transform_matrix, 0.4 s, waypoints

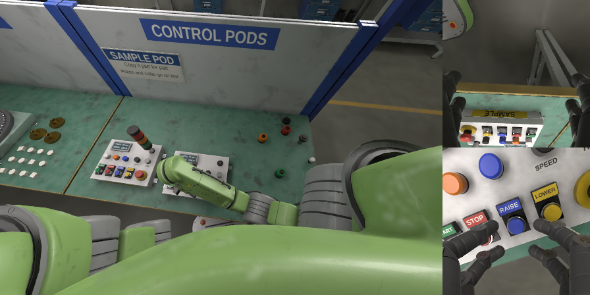R 270 108 90, 0 0 -100, -62 -78 0, 41, tips 18 -28 147, 18 29 147, -18 23 147, -18 -23 147. L 152 577 123, 31 -9 -95, 28 96 0, 126, tips 18 74 147, 18 -74 147, -18 -74 147, -18 74 147. Base. Head -10 62. Camera 96 -7 772, 46 -8 -88, -17 -98 0
right matrix: 0.785 -0.620 0.003 0.270 -0.620 -0.785 -0.003 0.108 0.004 0.001 -1.000 0.090; gripper: 0.041; thumb: 0.018 -0.028 0.147; index: 0.018 0.029 0.147; middle: -0.018 0.023 0.147; ring: -0.018 -0.023 0.147
left matrix: -0.909 0.276 0.311 0.152 0.261 0.961 -0.091 0.577 -0.325 -0.002 -0.946 0.123; gripper: 0.126; thumb: 0.018 0.074 0.147; index: 0.018 -0.074 0.147; middle: -0.018 -0.074 0.147; ring: -0.018 0.074 0.147
base: 0.000 0.000 0.000
head: -0.176 1.082

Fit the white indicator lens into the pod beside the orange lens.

right matrix: 0.678 -0.735 0.000 0.365 -0.735 -0.678 0.003 -0.019 -0.002 -0.002 -1.000 0.103; gripper: 0.036; thumb: 0.018 -0.027 0.147; index: 0.018 0.027 0.147; middle: -0.018 0.025 0.147; ring: -0.018 -0.025 0.147
left matrix: -0.909 0.277 0.312 0.151 0.262 0.961 -0.091 0.576 -0.325 -0.001 -0.946 0.124
